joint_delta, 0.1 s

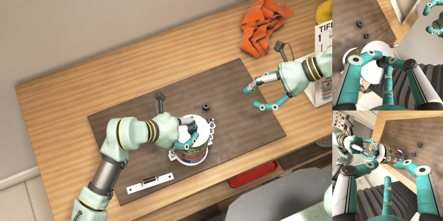R joints 52 46 -36 127 -114 82 -31, 440 -79 256, 21 79 -58, -15 -56 -82, 41, tips 0 -31 147, 25 14 147, -23 13 147. L joints 48 47 -40 115 -103 84 -61, 439 98 191, 1 -80 -60, -1 -60 80, 13, tips 0 1 143, 20 -10 146, -19 -8 146. Torso joints 413. Base. Camera 61 313 1205, 41 -15 -90, -39 -92 -3

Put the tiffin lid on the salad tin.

R500500500500500500500491t500505500i495498500m505497500 L500500500500500500500487t500500500i486503495m514502495 B500500500
